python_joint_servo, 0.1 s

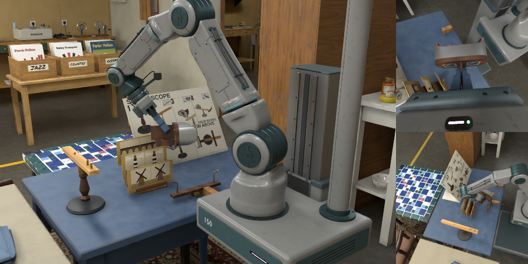R joints 70 28 -5 99 -17 86 -46, 104 -400 241, -46 41 -79, 43 88 21, 3. Torso joints 530. Base. Camera 761 741 644, -54 -78 -30, -82 57 0
arm.servo_j([1.216, 0.488, -0.085, 1.732, -0.305, 1.505, -0.809])
arm.gripper.move(0.003)
torso.move(0.530)
base.move(0.000, 0.000, 0.000)

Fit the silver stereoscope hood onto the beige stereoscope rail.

arm.servo_j([1.139, 0.551, -0.109, 1.613, -0.161, 1.638, -0.539])
arm.gripper.move(0.001)
